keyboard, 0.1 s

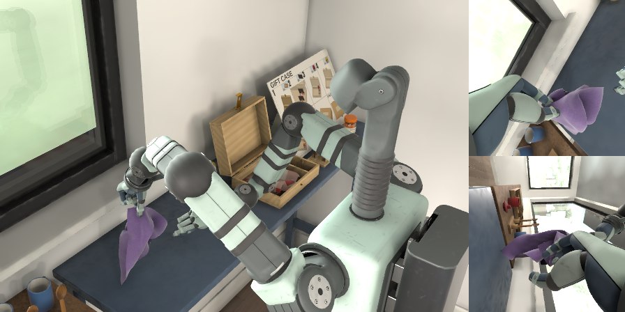R -120 999 1187, -78 62 0, -41 -52 -74, 19, tips 12 18 104, 13 61 105, 5 37 63, -8 34 55. L -215 878 1125, 8 99 -9, 63 -12 -77, 0, tips 12 -32 106, 15 -43 106, 5 -38 53, -9 -36 47. Base. Camera 1119, 1 54 84, 100 -2 0

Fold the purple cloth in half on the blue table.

R> a1 r1 s6 i3 e1 j1 x1
